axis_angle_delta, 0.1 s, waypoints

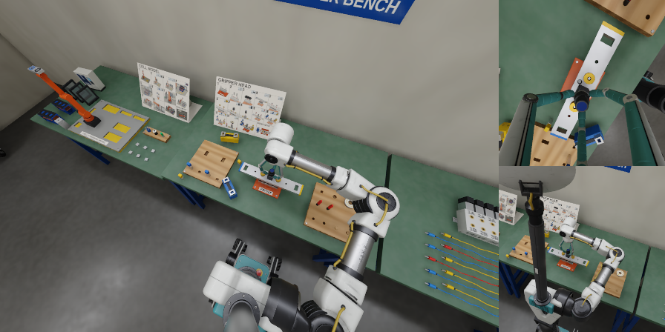R 519 87 155, -1 1 -100, -100 7 1, 35, tips 0 -24 200, 21 12 199, -21 12 199. Base. Camera 114 22 974, 43 19 -88, 41 -91 0

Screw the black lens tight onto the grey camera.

position: 0.0 0.0 0.0; rotation: 0.00 -0.01 1.00 45.5; thumb: 0.0 0.0 0.0; index: 0.0 0.0 0.0; middle: 0.0 0.0 0.0
base: 0.0 0.0 0.0
